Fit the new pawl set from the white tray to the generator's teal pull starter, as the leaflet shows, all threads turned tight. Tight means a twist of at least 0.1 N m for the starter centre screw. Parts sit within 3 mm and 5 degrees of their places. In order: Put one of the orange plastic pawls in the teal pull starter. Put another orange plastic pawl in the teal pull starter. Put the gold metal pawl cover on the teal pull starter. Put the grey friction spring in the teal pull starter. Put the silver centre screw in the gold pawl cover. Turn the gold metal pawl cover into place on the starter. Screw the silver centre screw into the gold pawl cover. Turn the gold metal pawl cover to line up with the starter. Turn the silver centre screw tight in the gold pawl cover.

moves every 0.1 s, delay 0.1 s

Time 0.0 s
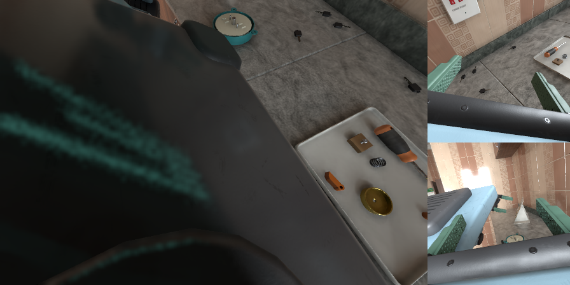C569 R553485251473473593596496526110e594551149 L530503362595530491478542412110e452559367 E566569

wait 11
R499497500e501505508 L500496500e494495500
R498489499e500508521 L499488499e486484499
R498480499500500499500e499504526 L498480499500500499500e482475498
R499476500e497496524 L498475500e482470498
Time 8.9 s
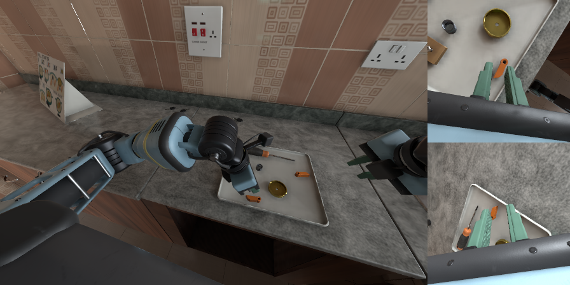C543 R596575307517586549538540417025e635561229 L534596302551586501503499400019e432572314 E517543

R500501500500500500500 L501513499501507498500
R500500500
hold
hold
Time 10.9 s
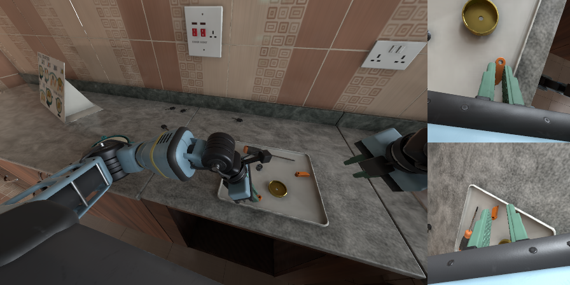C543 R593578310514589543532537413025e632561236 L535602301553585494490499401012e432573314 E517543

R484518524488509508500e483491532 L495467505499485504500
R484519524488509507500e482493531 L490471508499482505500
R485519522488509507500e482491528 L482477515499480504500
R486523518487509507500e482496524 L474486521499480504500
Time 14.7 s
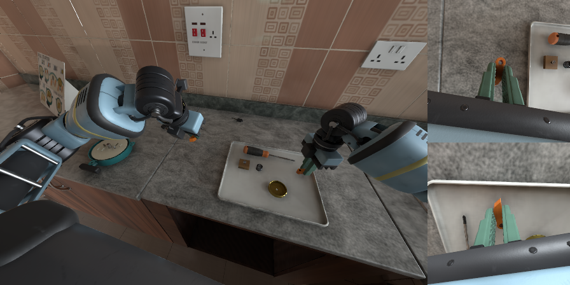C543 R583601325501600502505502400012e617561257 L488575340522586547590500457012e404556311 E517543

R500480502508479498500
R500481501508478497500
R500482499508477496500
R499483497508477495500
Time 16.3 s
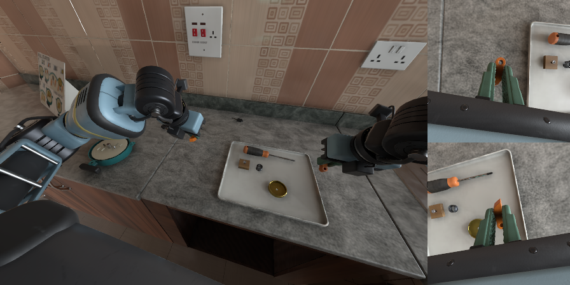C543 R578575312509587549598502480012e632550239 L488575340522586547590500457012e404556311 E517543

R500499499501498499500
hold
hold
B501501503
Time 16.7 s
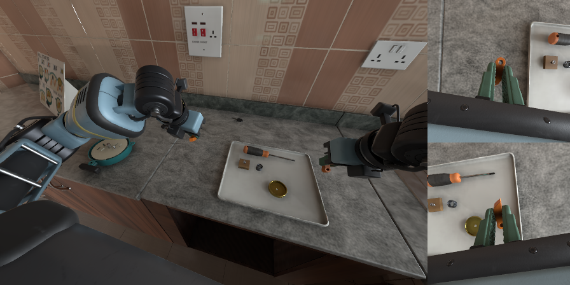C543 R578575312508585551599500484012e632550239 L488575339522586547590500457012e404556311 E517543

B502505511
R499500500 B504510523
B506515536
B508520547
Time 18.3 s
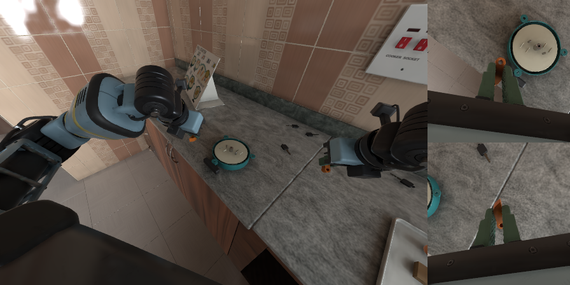C543 R578574312509586551599500483012e631549241 L488575339522586547590500457012e402556310 E517543

B505511527
B503506514
hold
hold
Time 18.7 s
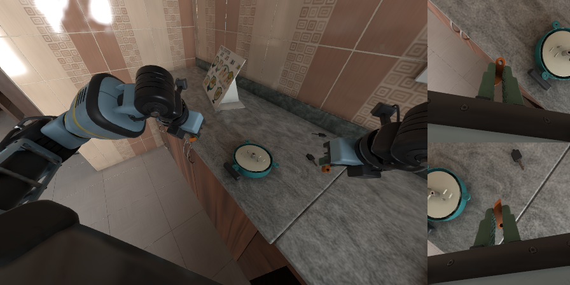C543 R578574312509586551599500483012e633549238 L488575339522586547590500457012e404556311 E517543

hold
hold
hold
R493502506498503502500 L499500501501504502500
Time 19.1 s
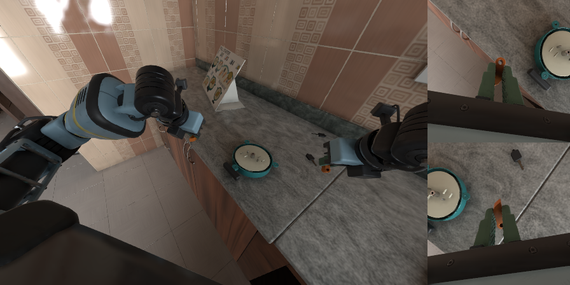C543 R578574312508586551599500484012e632550239 L488575339522586547590500457012e404556311 E517543

R487504512495507505500 L498500501502508505500
R480506517493511507500 L496500502503511507500
R476507521492513507500 L495500503504513508500
R475507522492513507500 L495500503504515508500
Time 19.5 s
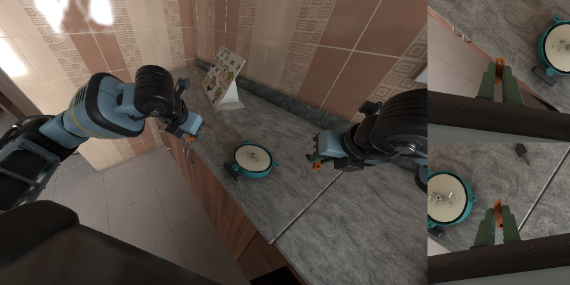C543 R572576317507590543596506472012e624551250 L487575340521586547584509446012e402555310 E517543

R475507522491514507500 L496499502504515508500
R475507522491514507500 L496499502504515509500
R474507522491514506500 L496500503504514509500
R475507522491515506500 L496500503503512507500
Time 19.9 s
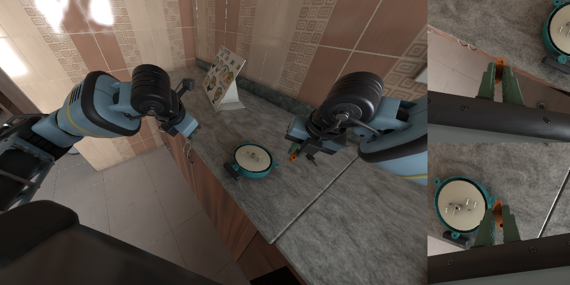C543 R561579327505595529587510452012e611551264 L485575341521586547568522430012e401553310 E517543

R475507521491515505500 L497500502503510505500
R477510519491515505500e469495520
R481513516492515504500e474490516
R486518512492515503500e477496512 L500500500500500501500
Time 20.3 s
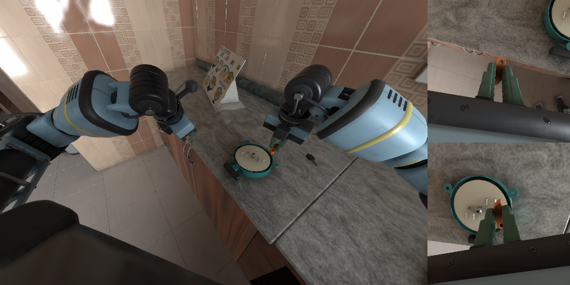C543 R551583335503599514573508432012e598549273 L484575342521585548558529424012e400553309 E517543

R489523507491514503500
R494523503492512503500 L500499500500500500500
R498520500494510501500
R499511500497505500500
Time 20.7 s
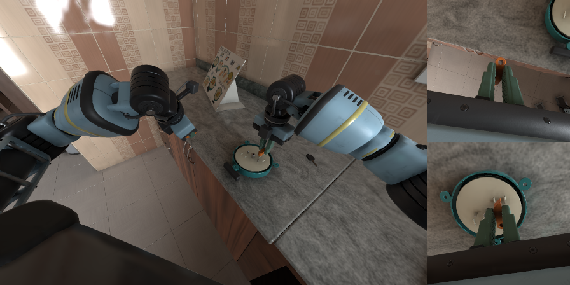C543 R547593338500600502558501418012e591552276 L484575342521585548558529424012e400553309 E517543

R499504500499501500500
hold
hold
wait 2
R501500500
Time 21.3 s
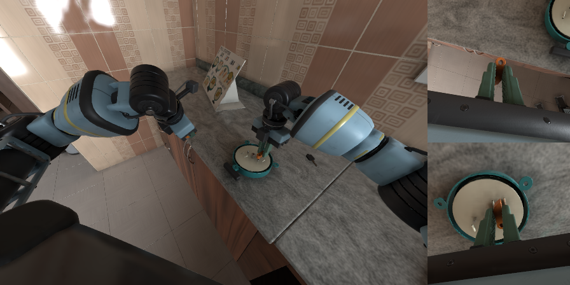C543 R547595338500600500556500417012e590553276 L484575342521585548558529424012e400553309 E517543

hold
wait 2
R501501499
R501503499501500500500
R501505499
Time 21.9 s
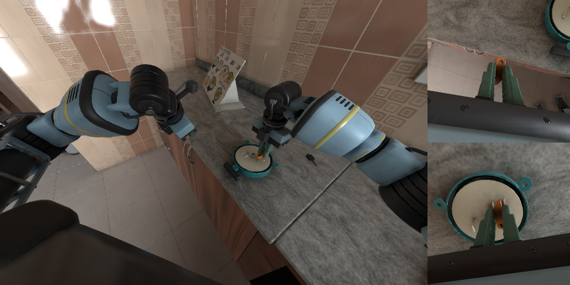C543 R547595338500600501556500417012e591553276 L484575342521585548558529424012e400553309 E517543

R500505499501500501500
R500505500
R500504500
R500505500
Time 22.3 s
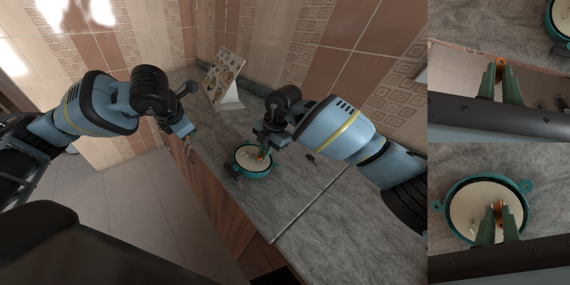C543 R547597338499600502556502417012e592554275 L484575342521585548558529424012e400553309 E517543

R500505500
R500505500
R500504500
R500504500
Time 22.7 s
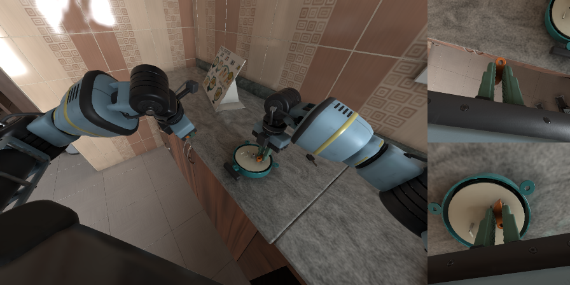C543 R547599338499600502556502417012e592555275 L484575342521585548558529424012e400553309 E517543

R500504500
R500504500
hold
hold
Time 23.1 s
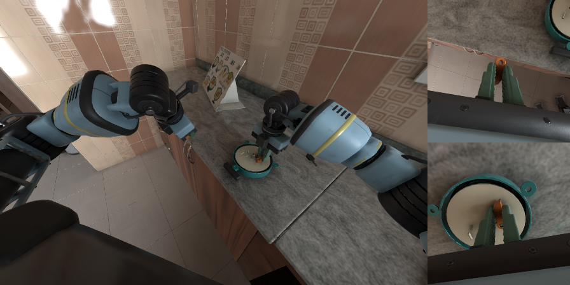C543 R547601338499600502556502417012e592556275 L484575342521585548558529424012e400553309 E517543

R500501500500500499510
R500501500500500499508
hold
hold
R500496500
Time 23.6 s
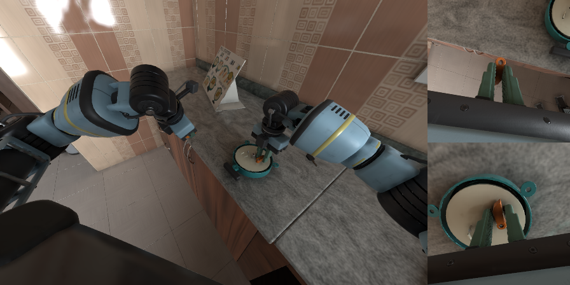C543 R547601338500600502556501417020e592556275 L484575342521585548558529424012e400553309 E517543

R500490500
R500481500501498500500
R500473501503495500503
R502468500506492499506 L507502500499500499500
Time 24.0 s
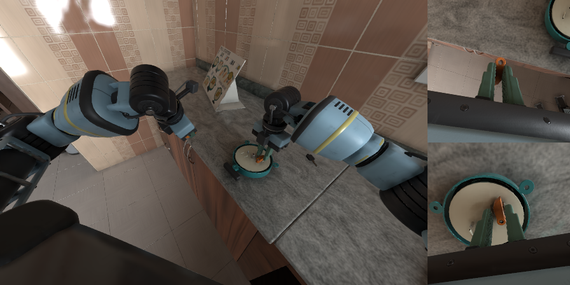C543 R547595338500600503557502418020e592552275 L484575342521585548558529424012e400553309 E517543

R505468498508489497500 L521504501498501498500
R513474493509487496504 L536507501497502496500
R521483486509486496500 L548509502496502495500
R527489481509486495505 L554510502496502494500
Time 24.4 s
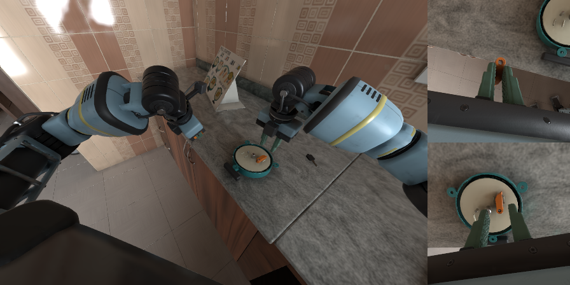C543 R551583336503599515571508430030e602548271 L495577342525586544557524422012e411556314 E517543

R530492478509486495500 L556510502496502494500
R530494477508487494504 L555510502496502493500
R530494477508487494500 L555510502495502493500e541506506
R530494477508487493504 L549516502495502493500e534508503
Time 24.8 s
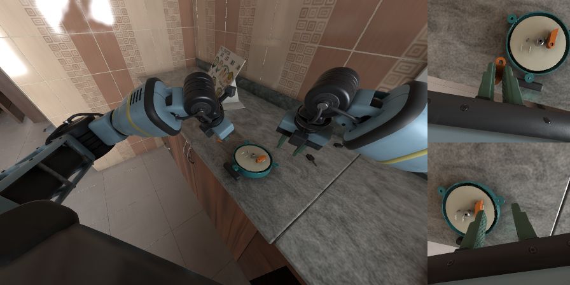C543 R563579327507595529584510447039e617547259 L519581343534586537557513419012e429559318 E517543

R531494477508487493500 L540524502496502493500
R530493477508487492504 L526529501496502494500
R530493477508487492500 L512527500497502495500
R527494479507489492503 L503519500
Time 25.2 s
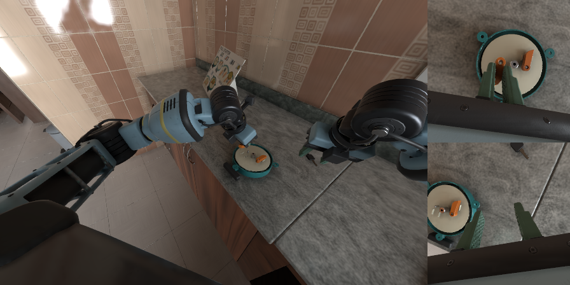C543 R576576316510590543594506466047e630547243 L534591343542585530555502417012e436565317 E517543

R522495483506491493500
R515497488504494496500 L500501500
R507499495501497498500
hold
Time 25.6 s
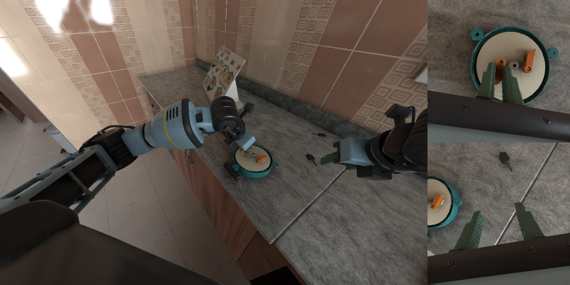C543 R585574310512585551597500477050e635547233 L534595343544585530555501416012e435567316 E517543

hold
R500500500
L500501500499500499500
L501503501499501499500
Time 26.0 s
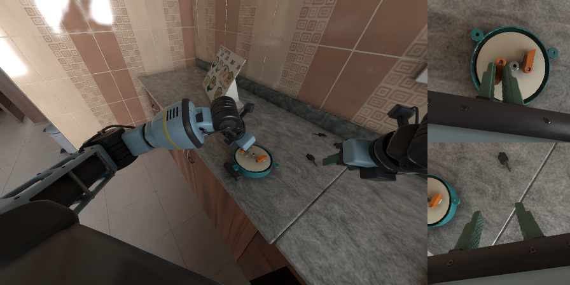C543 R585574310512585550597499477050e635547234 L534595343544585530555501416012e435567316 E517543

L501505501
L501505500
L500505500
L500505500
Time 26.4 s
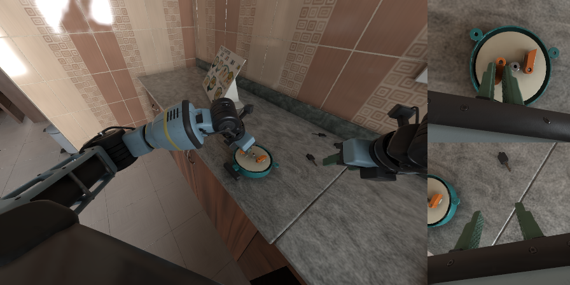C543 R585574310512585550597499477050e635547234 L534596344545585529554500416012e435568316 E517543

L500505500
L500505500
L500505500
L500504500
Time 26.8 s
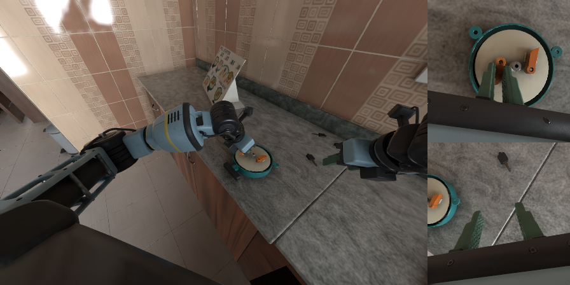C543 R585574310512585550597499477050e635547234 L534599344545585529554500416012e435569315 E517543

L500504500
L500504500
L500504500
hold
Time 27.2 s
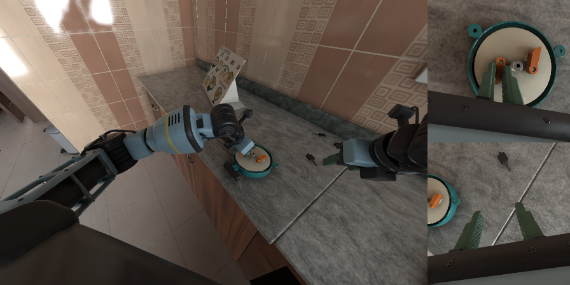C543 R585574310512585550597499477050e635547234 L534600344545585529554500416012e435570315 E517543

hold
L500500500
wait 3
L500500500500500500510
L500500500500500500508
hold
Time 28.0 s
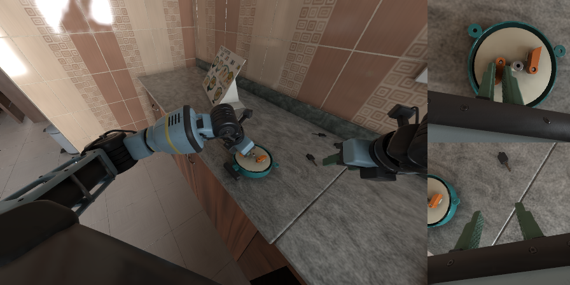C543 R585574310512585550597499477050e635547234 L534600344545585529554500416021e435570315 E517543

hold
L500498500
L500493500
L500484500500499500503
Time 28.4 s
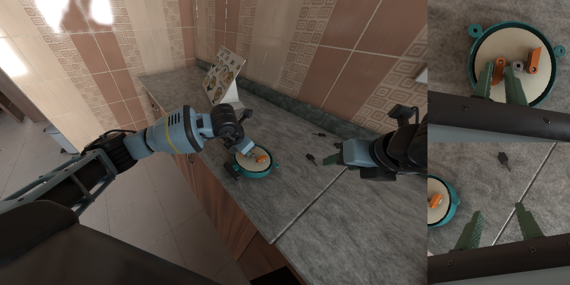C543 R585574310512585550597499477050e635547234 L534599344545585529554500416020e435569315 E517543

L500472500499496500500
L495465499499492501507
L483464499499488501500
L470470498499486501505
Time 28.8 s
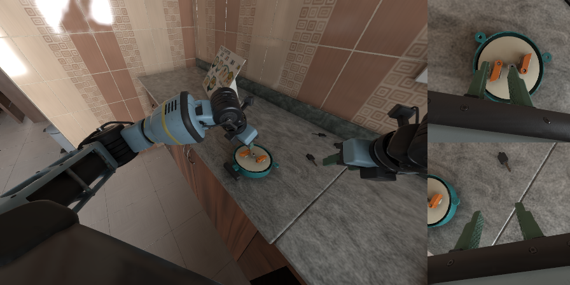C543 R585574310512585550597500477050e635547234 L531586343541585532563500422030e435563317 E517543

L459480497499485501500
L452488496499485501506
L449491496500486501500
L449492496500486500506
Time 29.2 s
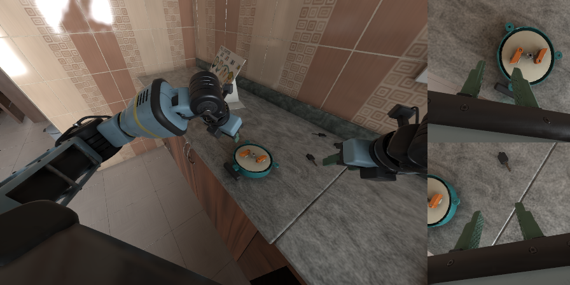C543 R585574310512585550597500477050e635547234 L512579342532586540578500438041e422560316 E517543

L450492496500486500500
L453492496500487500503
L460494497501489500500
L471496498500492500500
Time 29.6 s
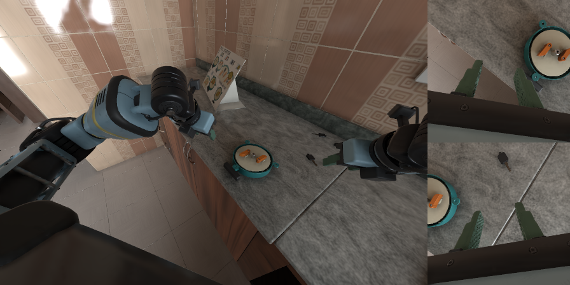C543 R585574310512585550597500477050e635547234 L492575340525585546589500454050e408559312 E517543

L486498499
L497500500500499501500
hold
hold
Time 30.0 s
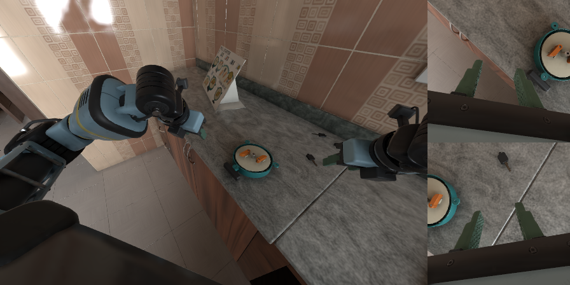C543 R585574310512586550597499477050e635547234 L489575340523585547590500457050e405558311 E517543

B499499498
B497497491
B494493479
L501499499 B490488467
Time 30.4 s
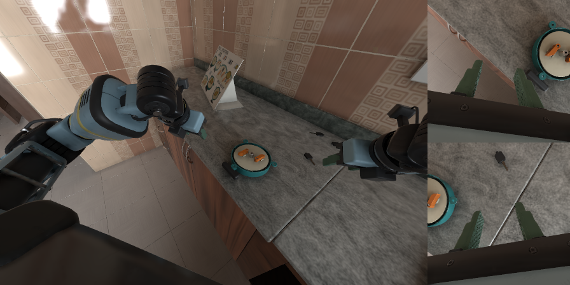C543 R585574310512586550597499477050e635547233 L489575340523585547590500457050e406558311 E517543

B486483455
B482480445
B480477437
B478475431
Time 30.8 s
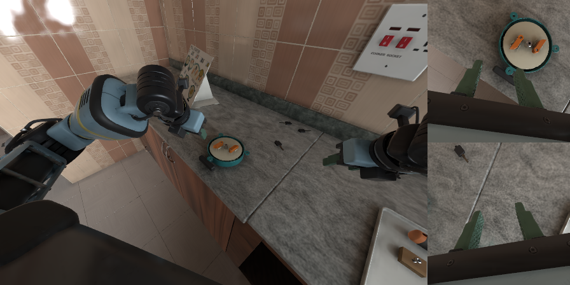C543 R585574310512586550597499477050e635547233 L489575340523585547590500456050e405558311 E517543

B476474426
B475473423
B475472422
B475473424
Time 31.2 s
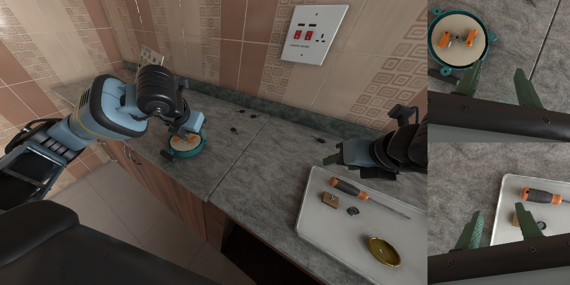C543 R585574310512585551597500477050e635547234 L489575340522585547590500457050e405558311 E517543

B476475427
B479477433
R498500500500500500500 B481479441
R499500501 B484482450
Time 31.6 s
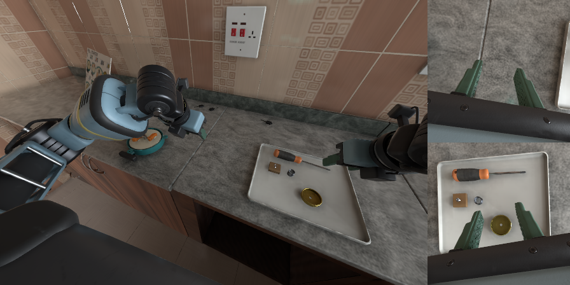C543 R585574310512585551597500477050e635547234 L489574340522585547590500457050e405558311 E517543

B488485460
B492490472
B496495485
hold
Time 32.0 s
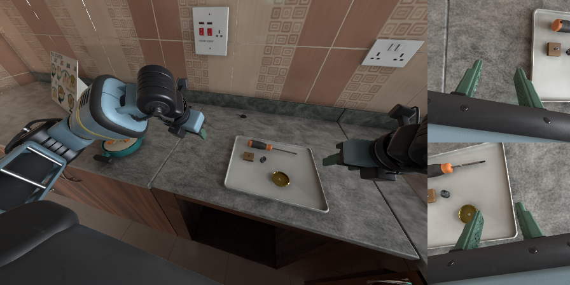C543 R585574310512585551597500478050e635547234 L489574340522585547590500457050e405558312 E517543

hold
hold
hold
hold
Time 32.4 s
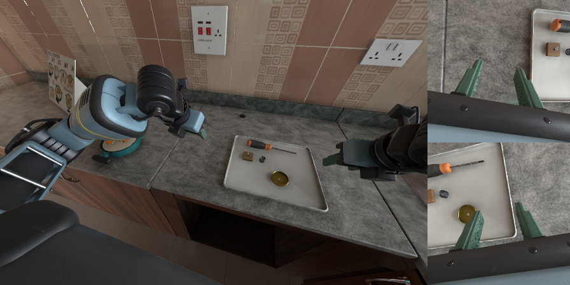C543 R585574310512585551597500477050e635547234 L489575340523585547590500457050e405558311 E517543

R490506505500499500503 L500500500501504502500
R479513511500499500508 L500500500502509505496
R469520516501499500500 L499500500503512507500
R464523519501498500505 L499500500504515508500
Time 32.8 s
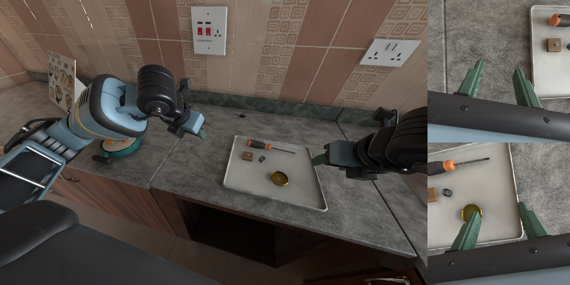C543 R577579314511585551598500478058e631550241 L489574340522585547584507447046e405557311 E517543

R463527520501498500500 L499500499504516509500
R465528519501498500505 L500500499504516509495
R473531514501498500500e482514519 L500500499504516509500
R482532509e489514510 L500500499504517509500
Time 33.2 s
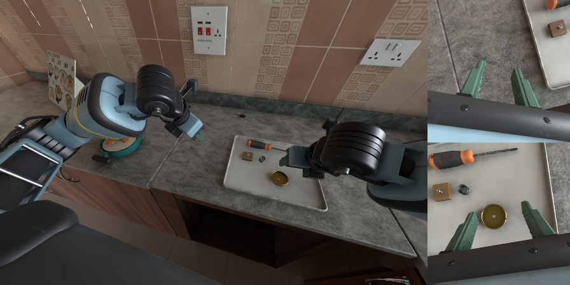C543 R563592322510585552598500481068e622556252 L489575340522586547568521429041e404556311 E517543

R491529504501499500500 L500500499505517509500
R496523501501499500500 L499500499505516509495
R499512500 L499499500504516509500
R500504500 L500500499504516509500
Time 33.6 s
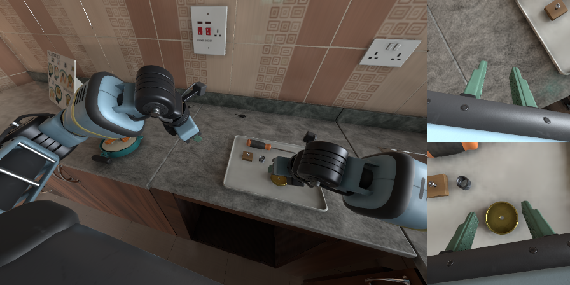C543 R560601323509584553598500483068e620561253 L488574339522585547544534417036e403554311 E517543

L500500499504516509500
L500500500504516508496
L500500500503513507500
L500500499503510506500
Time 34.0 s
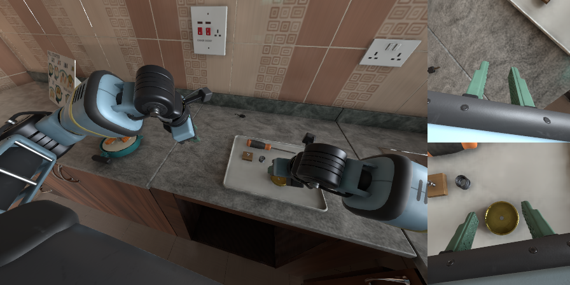C543 R560601323509584553598500483068e620561253 L488574339522585547520543412032e403553311 E517543

L500500499502506503500
L500500500500502501500
hold
hold
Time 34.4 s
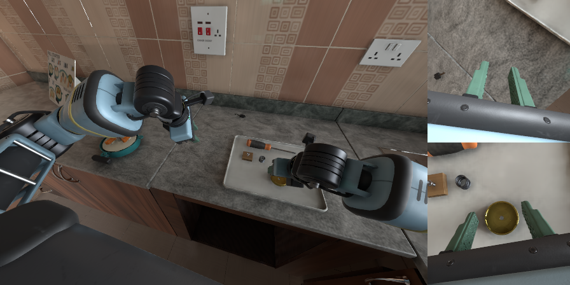C543 R560601323509584553598500483068e620561253 L488574339522586547514545412032e403552311 E517543

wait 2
R499500500
R499500501
R499500501
hold
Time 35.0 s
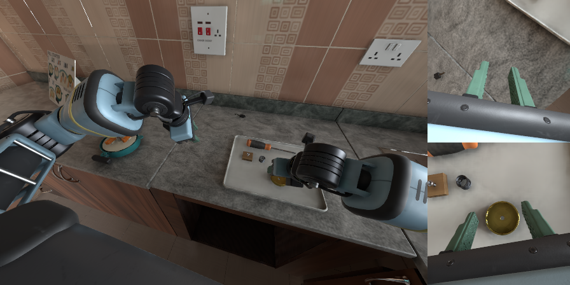C543 R560601323509584553598500483068e620561253 L488574339522586547514545412032e403552311 E517543

hold
hold
R501506499
R501511498500499500500
R501513498
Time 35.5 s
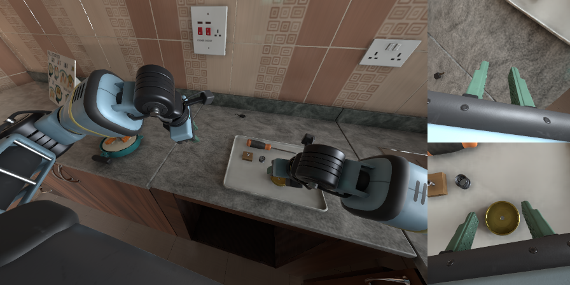C543 R560604323509584553599500483068e620563252 L488574339522586547514545412032e403552311 E517543

R501510500
R500506500
hold
hold
